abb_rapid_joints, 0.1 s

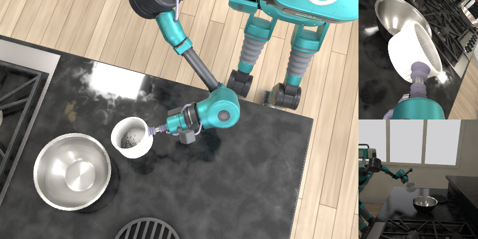R joints 157 38 -139 118 53 -106 -98, 534 -306 160, 47 -83 -31, -45 -52 73, 0. Torso joints 385. Camera 734 -176 1060, -27 -7 -96, -27 96 0
MoveAbsJ [156.5,37.7,-139.1,118.3,52.9,-105.6,-98.3], vmax, fine, tool0;
g_MoveTo 0.0;
Set_torso [385.3];

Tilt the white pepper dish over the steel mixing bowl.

MoveAbsJ [149.4,45.1,-133.6,110.5,40.9,-100.1,-103.6], vmax, fine, tool0;
Set_torso [386.1];
